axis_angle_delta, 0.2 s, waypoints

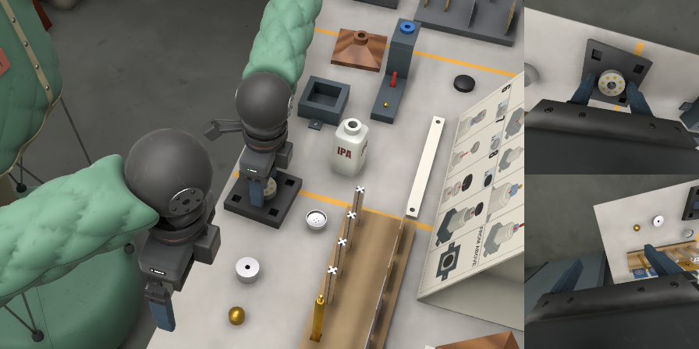R 651 -386 1070, 0 0 -100, 0 100 0, 110. L 643 -46 836, 0 0 -100, 3 100 0, 56. Camera 886 -811 1873, -19 59 -78, 95 31 0

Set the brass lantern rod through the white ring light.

right position: 1.0 0.7 -0.6; rotation: 0.76 0.65 0.10 0.1; gripper: 7.0
left position: -0.1 0.1 1.4; rotation: -0.98 -0.10 0.18 0.1
